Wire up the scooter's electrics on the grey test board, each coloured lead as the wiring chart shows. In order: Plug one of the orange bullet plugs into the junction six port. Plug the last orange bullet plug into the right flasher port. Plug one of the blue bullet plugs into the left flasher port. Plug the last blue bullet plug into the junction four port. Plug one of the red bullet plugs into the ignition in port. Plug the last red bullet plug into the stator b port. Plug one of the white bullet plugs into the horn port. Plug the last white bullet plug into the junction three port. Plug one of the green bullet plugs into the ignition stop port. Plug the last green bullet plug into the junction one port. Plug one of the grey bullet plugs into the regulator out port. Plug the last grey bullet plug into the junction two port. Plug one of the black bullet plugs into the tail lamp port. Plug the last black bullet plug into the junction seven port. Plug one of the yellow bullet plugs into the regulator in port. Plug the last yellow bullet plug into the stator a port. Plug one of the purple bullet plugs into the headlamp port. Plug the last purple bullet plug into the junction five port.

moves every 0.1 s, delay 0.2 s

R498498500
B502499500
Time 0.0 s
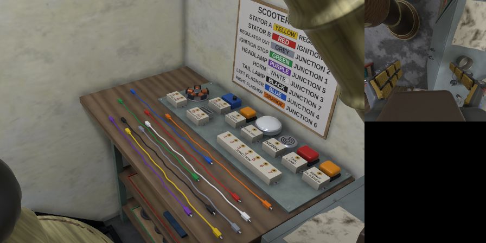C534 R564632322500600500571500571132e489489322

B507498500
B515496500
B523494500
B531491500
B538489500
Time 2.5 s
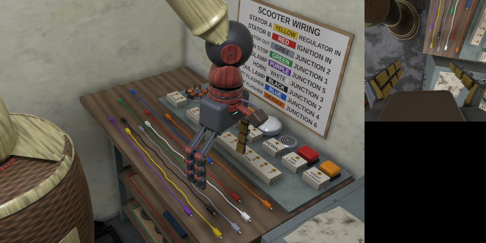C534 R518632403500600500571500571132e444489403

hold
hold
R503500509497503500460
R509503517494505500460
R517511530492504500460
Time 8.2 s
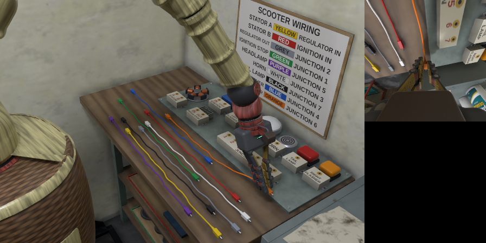C534 R556681445530593477589481541011e474535436

R499482506515510493500
R498483506516511494500
R498484506517511495500
R498484506517511496500
R498485507517510497500
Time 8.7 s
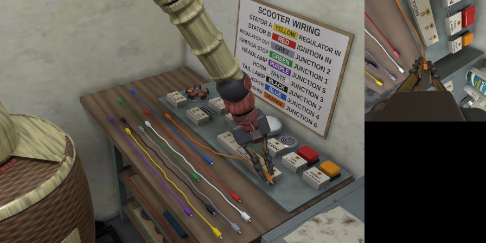C534 R556672448540592496591461515011e467527430

R498486508517510497500
R499488509517509497500
R499489508516508498500
R498491508516508499500
R497492509518509499500
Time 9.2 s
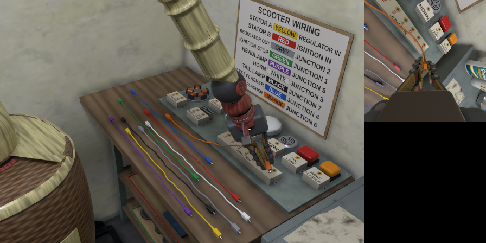C534 R556666452546588515589456487010e470517426

R496492510519509499500
R496492511519508499500
R497493511518508498500
R498496511519508498500
R500497512519508498500
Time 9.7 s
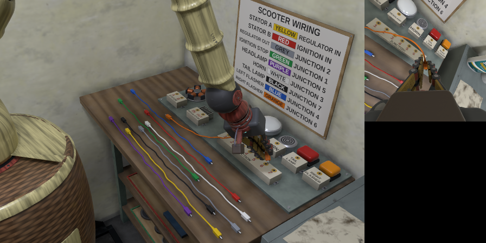C534 R555662457551579534584463460010e476513423

R500498512519508498500
R500500512518508497500
R499502512518508497500
R501503512518509497500
R502504512518510496500
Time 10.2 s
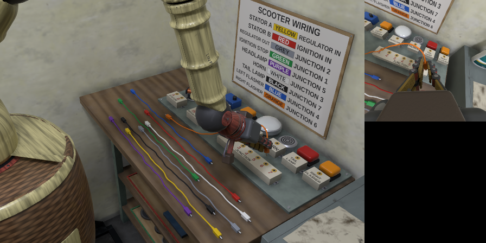C534 R556662463560563549575477438010e480520422

R502507511518510496500
R502508511517510496500
R503510510517510496500
R504511510517510495500
R504512508514508496500
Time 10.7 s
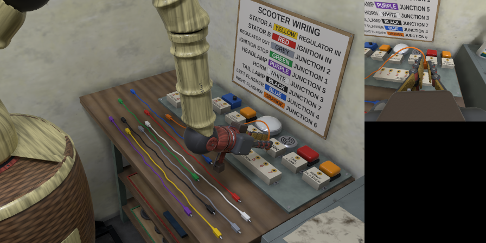C534 R559666469573542554561495421010e486535426

R504512507510505497500
R503508504505502498500
R501503501502501499500
hold
hold
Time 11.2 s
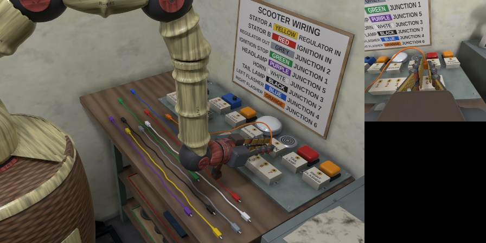C534 R561672472579530553554505416010e489548430

hold
hold
hold
hold
hold
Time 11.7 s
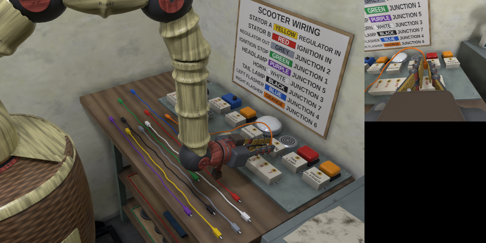C534 R561672472579531553554505416010e489548430

R495511498500500499500
R492522496
R492523497499501499500
R497513499
R498507500500500500500
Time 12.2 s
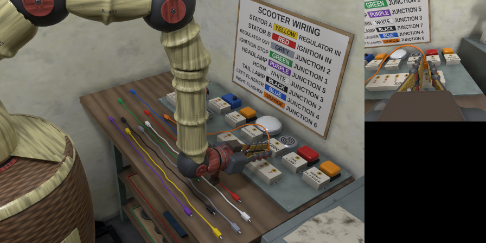C534 R559679471580530553554504416010e490555430

R497505499
R498505499
R498507499
R497510499
R496512499
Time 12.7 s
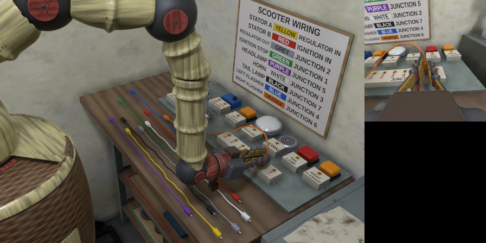C534 R559682471580529553554504416010e491559431

R496511499
R497508500
R498501500
R499496501
R499495501
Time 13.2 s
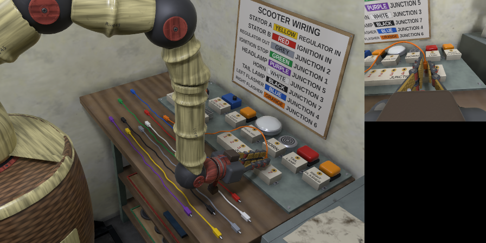C534 R559684471580528553554504416010e491561431

hold
R498495500
hold
R498496500
R498499500
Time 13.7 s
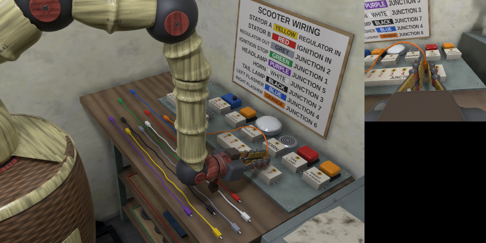C534 R559684471579531552554504416010e490559431

R498502500500500499510
hold
hold
R499502500
hold
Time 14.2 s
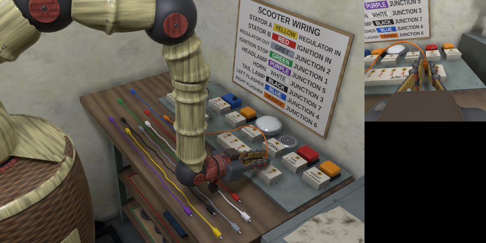C534 R559684471580530552554504416016e491560431

hold
R495500498500500501500
R483494492499501503500
R471486486498502507500
R470480488498506510500
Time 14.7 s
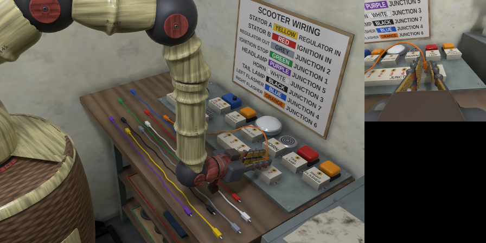C534 R557684470579531552553505416021e490558430

R476480494498510512500
R479483500498512513500
R480483502498514514500
R478482504498515514500
R476481507499515514500
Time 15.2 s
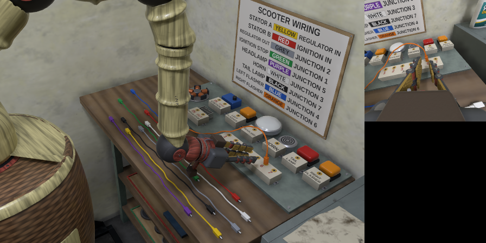C534 R545675467579549538537511408021e481537437

R474481511501515513500
R474482514502515513500
R472484518503514514500
R472486522504514514500
R471489525506514514500
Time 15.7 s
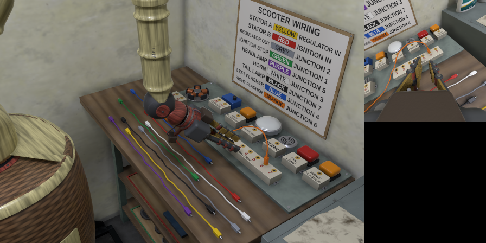C534 R532667472572567520509519402021e466518449

R472492528507513513500
R473495529508512513500
R474497530508511514500
R475499530509511514500
R477501531510511514500
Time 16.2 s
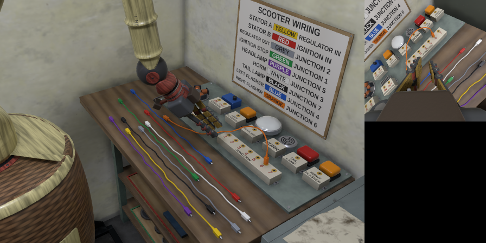C534 R518664486558580514481530406021e454509457

R477504530510511514500
R478505530510510514500
R479507530510510514500
R480508529510510514500
R481508529510510514500
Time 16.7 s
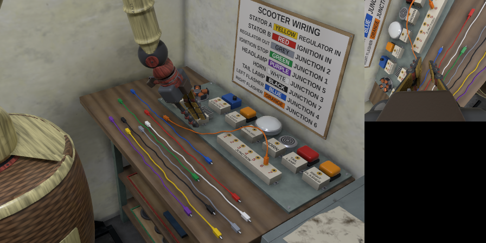C534 R507666503541589518456537418021e450508462

R482509528509510514500
R483510527509511515500
R484511527509511515500
R485510526508511514500
R484511525508511515500
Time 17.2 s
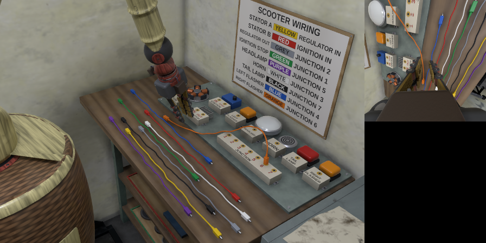C534 R497672518522594526432534435021e449514464

R485512525507511515500
R486513524505511516500
R487514523504511516500
R488514522503511515500
R489513518502507512500
